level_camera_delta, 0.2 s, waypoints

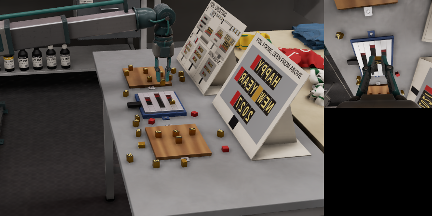R 14 714 1826, 0 100 0, 99 0 15, 17. Base. Camera 808, 1 42 91, 100 -2 0

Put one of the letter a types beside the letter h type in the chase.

R528523458500496500490 B500500500
